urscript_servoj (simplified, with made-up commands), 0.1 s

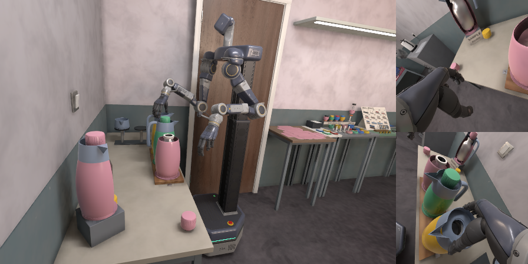R joints -34 17 30 105 19 -96 -42, 435 -67 301, -5 0 -100, 63 78 -3, 96, tips 16 -10 124, 21 106 124, 4 103 125, -13 101 122, -28 97 106. L joints -17 -36 43 119 4 -59 34, 270 417 219, -1 0 -100, -67 -74 1, 67, tips 15 -6 124, 24 -87 125, 7 -87 125, -10 -41 65, -22 -39 59. Torso joints 759. Base. Camera 615 1403 635, -28 -92 -29, -96 27 8
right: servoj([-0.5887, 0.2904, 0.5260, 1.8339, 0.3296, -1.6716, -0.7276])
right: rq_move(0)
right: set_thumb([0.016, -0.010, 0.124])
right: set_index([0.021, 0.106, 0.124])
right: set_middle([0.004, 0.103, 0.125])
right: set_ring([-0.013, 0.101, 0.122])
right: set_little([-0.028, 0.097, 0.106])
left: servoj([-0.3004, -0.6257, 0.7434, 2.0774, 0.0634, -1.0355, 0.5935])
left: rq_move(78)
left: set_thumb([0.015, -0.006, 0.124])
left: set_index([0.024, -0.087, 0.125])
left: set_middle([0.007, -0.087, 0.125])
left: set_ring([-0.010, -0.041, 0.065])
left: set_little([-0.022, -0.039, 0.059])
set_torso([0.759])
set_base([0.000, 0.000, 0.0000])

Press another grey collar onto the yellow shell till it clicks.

right: servoj([-0.5936, 0.2689, 0.5252, 1.8218, 0.3362, -1.6373, -0.7313])
right: rq_move(28)
right: set_thumb([0.016, 0.020, 0.128])
right: set_index([0.019, 0.090, 0.129])
right: set_middle([0.005, 0.095, 0.125])
right: set_ring([-0.012, 0.099, 0.123])
left: servoj([-0.3000, -0.6265, 0.7433, 2.0775, 0.0639, -1.0347, 0.5935])
left: set_index([0.024, -0.088, 0.125])
left: set_little([-0.021, -0.039, 0.059])
